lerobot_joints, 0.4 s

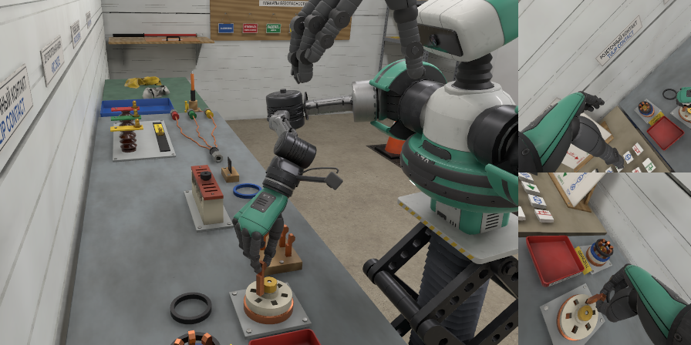R joints 87 27 -86 106 53 -67 52, 489 56 124, 0 0 -100, 85 53 0, 2, tips 16 34 124, 16 59 125, 7 45 63, -10 42 56, -22 41 51. L joints 114 49 -45 79 77 -115 16, 480 316 526, -1 -1 -100, -98 17 0, 96, tips 15 12 123, 21 -106 124, 4 -106 125, -13 -107 122, -28 -104 102. Torso joints 256. Base. Camera 700 700 591, -28 -88 -39, -96 29 2
{"right_j1.pos": 86.5, "right_j2.pos": 27.0, "right_j3.pos": -85.6, "right_j4.pos": 105.7, "right_j5.pos": 53.3, "right_j6.pos": -67.4, "right_j7.pos": 51.7, "right_grip.pos": 2, "right_thumb_x.pos": 15.5, "right_thumb_y.pos": 34.3, "right_thumb_z.pos": 123.9, "right_index_x.pos": 16.2, "right_index_y.pos": 58.5, "right_index_z.pos": 125.5, "right_middle_x.pos": 6.7, "right_middle_y.pos": 44.6, "right_middle_z.pos": 62.5, "right_ring_x.pos": -10.0, "right_ring_y.pos": 42.2, "right_ring_z.pos": 56.1, "right_little_x.pos": -21.7, "right_little_y.pos": 41.4, "right_little_z.pos": 50.9, "left_j1.pos": 114.2, "left_j2.pos": 49.1, "left_j3.pos": -44.7, "left_j4.pos": 79.2, "left_j5.pos": 76.9, "left_j6.pos": -114.9, "left_j7.pos": 15.6, "left_grip.pos": 100, "left_thumb_x.pos": 15.1, "left_thumb_y.pos": 12.0, "left_thumb_z.pos": 123.1, "left_index_x.pos": 21.1, "left_index_y.pos": -105.7, "left_index_z.pos": 124.2, "left_middle_x.pos": 4.0, "left_middle_y.pos": -106.2, "left_middle_z.pos": 125.3, "left_ring_x.pos": -12.5, "left_ring_y.pos": -106.9, "left_ring_z.pos": 121.5, "left_little_x.pos": -28.1, "left_little_y.pos": -104.4, "left_little_z.pos": 102.2, "t1.pos": 255.6, "forward.pos": 0.0, "left.pos": 0.0, "turn_left.pos": 0.0}

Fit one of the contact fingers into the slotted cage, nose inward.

{"right_j1.pos": 85.9, "right_j2.pos": 26.7, "right_j3.pos": -86.0, "right_j4.pos": 105.3, "right_j5.pos": 51.8, "right_j6.pos": -67.6, "right_j7.pos": 53.3, "right_grip.pos": 0, "right_thumb_x.pos": 17.0, "right_thumb_y.pos": 44.4, "right_thumb_z.pos": 120.9, "right_index_x.pos": 17.7, "right_index_y.pos": 48.1, "right_index_z.pos": 122.1, "right_middle_x.pos": 6.7, "right_middle_y.pos": 44.6, "right_middle_z.pos": 62.5, "right_ring_x.pos": -10.3, "right_ring_y.pos": 42.0, "right_ring_z.pos": 56.4, "right_little_x.pos": -21.3, "right_little_y.pos": 41.4, "right_little_z.pos": 50.7, "left_j1.pos": 114.2, "left_j2.pos": 49.1, "left_j3.pos": -44.7, "left_j4.pos": 79.3, "left_j5.pos": 76.9, "left_j6.pos": -114.9, "left_j7.pos": 15.6, "left_grip.pos": 100, "left_thumb_x.pos": 15.1, "left_thumb_y.pos": 12.0, "left_thumb_z.pos": 123.1, "left_index_x.pos": 21.1, "left_index_y.pos": -105.7, "left_index_z.pos": 124.2, "left_middle_x.pos": 4.0, "left_middle_y.pos": -106.2, "left_middle_z.pos": 125.3, "left_ring_x.pos": -12.5, "left_ring_y.pos": -106.9, "left_ring_z.pos": 121.5, "left_little_x.pos": -28.1, "left_little_y.pos": -104.4, "left_little_z.pos": 102.2, "t1.pos": 255.6, "forward.pos": -0.1, "left.pos": -0.1, "turn_left.pos": 0.0}
